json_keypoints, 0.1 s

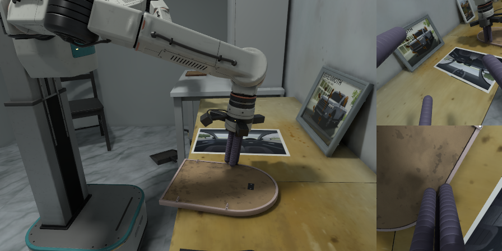R 689 -393 28, -14 -1 -99, -89 45 12, 9. L 599 58 244, 67 -72 -14, -74 -68 -5, 116. Camera 651 -1023 376, -11 93 -36, 99 10 -5
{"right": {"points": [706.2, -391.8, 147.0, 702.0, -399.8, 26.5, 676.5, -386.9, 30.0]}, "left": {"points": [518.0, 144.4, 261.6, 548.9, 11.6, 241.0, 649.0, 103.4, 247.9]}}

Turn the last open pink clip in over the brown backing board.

{"right": {"points": [706.3, -390.8, 139.3, 698.6, -397.3, 19.3, 680.3, -389.1, 21.7]}, "left": {"points": [517.5, 144.4, 261.7, 548.5, 11.6, 241.2, 648.5, 103.4, 248.2]}}
